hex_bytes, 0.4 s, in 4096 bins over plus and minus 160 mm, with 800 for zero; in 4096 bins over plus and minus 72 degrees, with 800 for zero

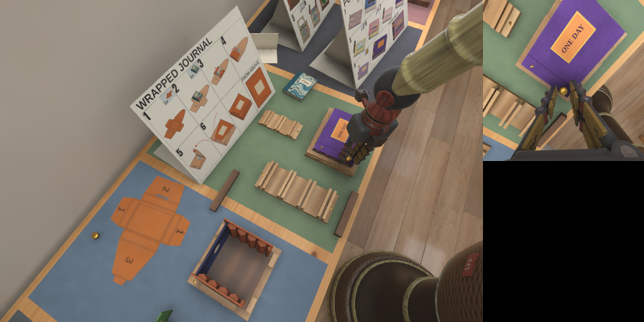R 287 686 359, 0 100 0, 98 0 19, 26. Base. Camera 747, -2 89 45, 100 3 0

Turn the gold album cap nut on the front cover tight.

8028027FB7FD7FF6E3E7B800800800
